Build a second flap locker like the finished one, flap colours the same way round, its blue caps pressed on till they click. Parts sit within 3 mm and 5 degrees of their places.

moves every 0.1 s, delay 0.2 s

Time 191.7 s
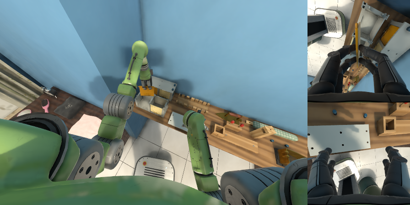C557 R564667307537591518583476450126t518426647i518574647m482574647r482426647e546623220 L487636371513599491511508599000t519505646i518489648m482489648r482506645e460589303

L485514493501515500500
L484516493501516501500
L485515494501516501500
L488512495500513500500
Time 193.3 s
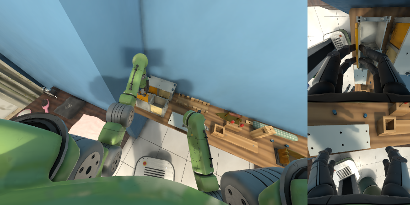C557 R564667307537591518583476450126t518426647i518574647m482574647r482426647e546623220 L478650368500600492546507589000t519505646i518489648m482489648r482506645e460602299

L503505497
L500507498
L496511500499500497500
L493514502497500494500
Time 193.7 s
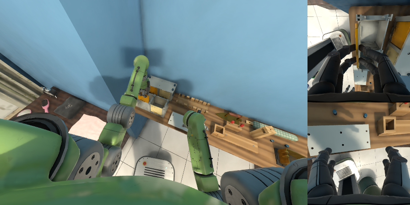C557 R564667307537591518583476450126t518426647i518574647m482574647r482426647e546623220 L479653367500600492546507589000t519505646i518489648m482489648r482506645e460603299

L492519501496500495500
L493523499496500497500
L496526497
L499526498
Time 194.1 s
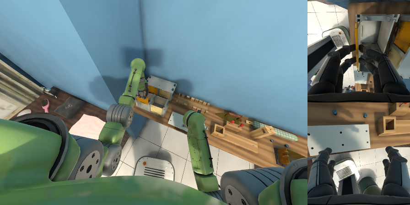C557 R564667307537591518583476450126t518426647i518574647m482574647r482426647e546623220 L477661368507599486546509588000t519505646i518489648m482489648r482506645e458606301

L500526498
L500525499
L500518499
L500511499
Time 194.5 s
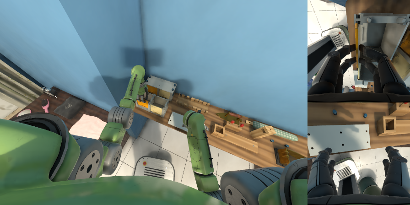C557 R564667307537591518583476450126t518426647i518574647m482574647r482426647e546623220 L476673368507599485546510588000t519505646i518489648m482489648r482506645e457612301

L500509499
L500508499
L500505499
hold
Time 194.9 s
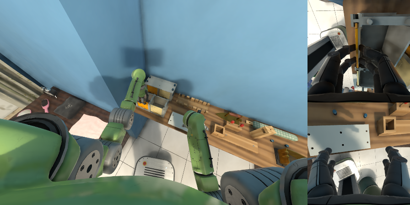C557 R564667307537591518583476450126t518426647i518574647m482574647r482426647e546623220 L476678368507599486546510588000t519505646i518489648m482489648r482506645e457614301

hold
Lt500499499i500503499m500502499r500499500
Lt500500499i500501500m500501500
Lt500501500i500499500m500499500r500501500
Lt500501500
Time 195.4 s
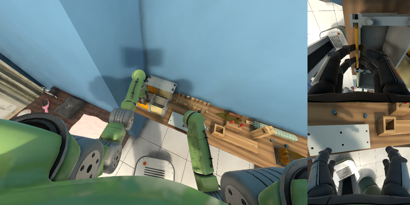C557 R564667307537591518583476450126t518426647i518574647m482574647r482426647e546623220 L476678368507599486546509588001t519506646i518488648m482489648r482506645e457615301

Lt500502500i500498499m500499499r500502499
Lt500502500m500498500r500503500
Lt500507500i500495499m500495499r500507500
Lt500510500i500494499m500493499r500510501
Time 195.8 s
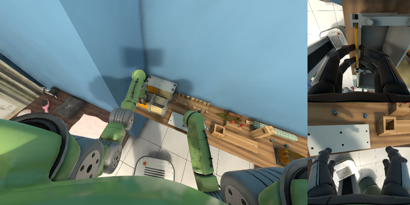C557 R564667307537591518583476450126t518426647i518574647m482574647r482426647e546623220 L476678368507599486546510588006t519508646i518486648m482487648r482508645e457615301

Li500496499m500495499r500507501
Lt500505501i500498500
Lr500502501
hold
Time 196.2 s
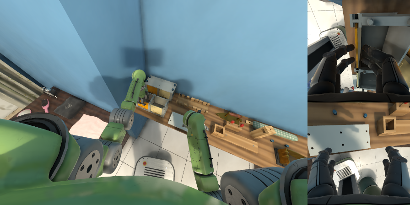C557 R564667307537591518583476450126t518426647i518574647m482574647r482426647e546623220 L476678368507599486546509588020t519517646i518482647m482482647r482517646e457615301

L500498499
L500490499i500501500m500501500
L499482496
L496479486502500501500
L493482473505500502500
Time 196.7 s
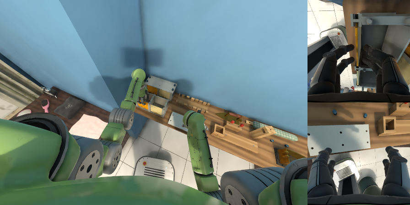C557 R564667307537591518583476450126t518426647i518574647m482574647r482426647e546623220 L476674367507599486546509588021t519518647i518482647m482482647r482518646e457613300

L491493460508499503500
L489503452509499504500
L487508449509499504500
L487509449509499504500
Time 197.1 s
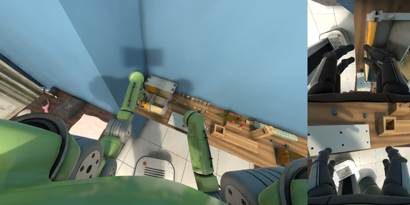C557 R564667307537591518583476450126t518426647i518574647m482574647r482426647e546623219 L473670355504600496545502589020t519518647i518482647m482482647r482518646e455617286

Re500499501 L488510449509499505500e487518435
L488510450509499505500
L488510449509499504500
L488509451509499504500
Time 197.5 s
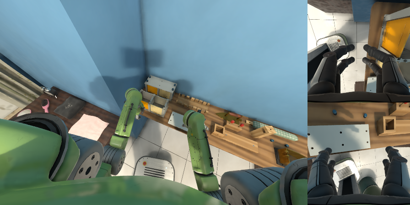C557 R564666307537591518583476450126t518426647i518574647m482574647r482426647e546622220 L466674332497599512544490589020t519518647i518482647m482482647r482518646e448626251

L490507460508500504500
L492505471505500503500
L496503485502500501500
L499502496
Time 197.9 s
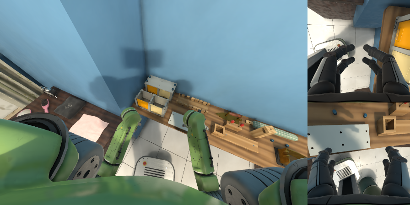C557 R564666308537591518583476450126t518426647i518574647m482574647r482426647e546622221 L462677316492597524544482588020t519518647i518482647m482482647r482518646e439625230

hold
hold
hold
hold
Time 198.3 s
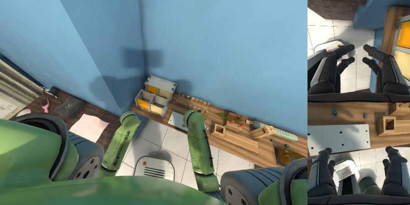C557 R564666307537591518583476450126t518426647i518574647m482574647r482426647e546622220 L462677314492597524544482588020t519518647i518482647m482482647r482518646e438624228

hold
hold
L500500501
hold
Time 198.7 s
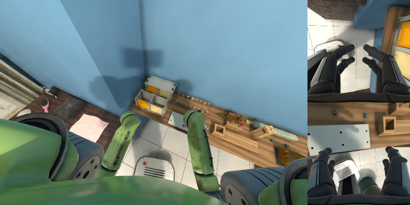C557 R564666307537591518583476450126t518426647i518574647m482574647r482426647e546622221 L462677314492597524544482588020t519518647i518482647m482482647r482518646e439624228

hold
hold
B500498502
B502491509
B504480520
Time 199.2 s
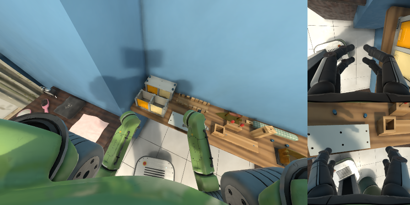C557 R564666307537591518583476450126t518426647i518574647m482574647r482426647e547622220 L462677315492597524544482588020t519518647i518482647m482482647r482518646e439625228

B507470530
B509461538
B511453546
B513447552
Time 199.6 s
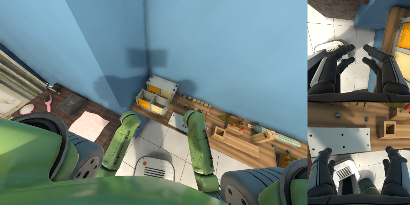C557 R566665307538591518583476450126t518426647i518574647m482574647r482426647e551622221 L463677315492597524544481588020t519518647i518482647m482482647r482518646e443625228

B514443557
B515440559
B515440560
B515442559
